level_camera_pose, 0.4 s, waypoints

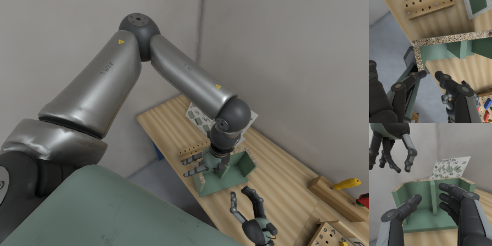R 219 588 123, -26 -2 97, 97 2 26, 36, tips 0 -28 145, 23 26 147, 0 26 147, -23 26 146. L 105 526 204, -1 100 0, 100 1 8, 16, tips 0 18 145, 23 -103 129, 0 -16 147, -23 -102 129. Base. Camera 775, 0 77 64, 100 0 0
R555647281474498597597502526036t500500500i500500500m500500500r500500500 L526632301499600500600501508016t500500500i500500500m500500500r500500500 B500500500

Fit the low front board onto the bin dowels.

Rt500500501r500501500 Li500500501r500501500 B431418547
